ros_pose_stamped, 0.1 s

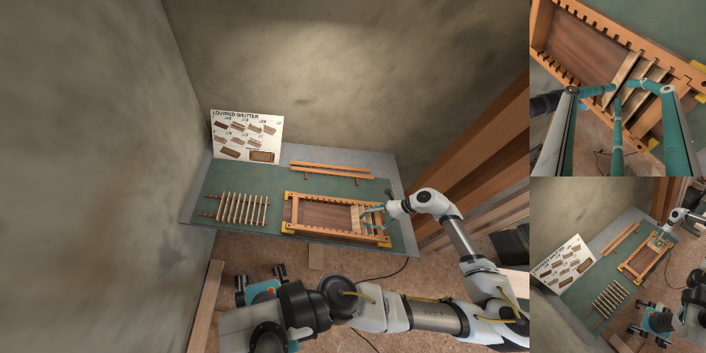R 300 -557 90, 16 40 -90, -30 -85 -43, 27, tips 0 -10 199, 21 13 200, -21 13 200. Base. Camera 115 -27 997, 50 -10 -86, -21 -98 -1
pose: {position: {x: 0.3002, y: -0.5566, z: 0.0903}, orientation: {x: -0.961, y: 0.168, z: -0.045, w: 0.216}}
gripper: {position: 0.0270}
thumb: {thumb_x: 0.0000, thumb_y: -0.0100, thumb_z: 0.1986}
index: {index_x: 0.0210, index_y: 0.0133, index_z: 0.2005}
middle: {middle_x: -0.0213, middle_y: 0.0129, middle_z: 0.2001}
base: {forward: 0.0000, left: 0.0000, turn_left: 0.000}

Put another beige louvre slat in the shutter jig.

pose: {position: {x: 0.3111, y: -0.5242, z: 0.1164}, orientation: {x: -0.964, y: 0.169, z: -0.039, w: 0.199}}
gripper: {position: 0.0516}
thumb: {thumb_x: 0.0000, thumb_y: -0.0290, thumb_z: 0.1996}
index: {index_x: 0.0304, index_y: 0.0176, index_z: 0.1995}
middle: {middle_x: -0.0298, middle_y: 0.0172, middle_z: 0.2000}
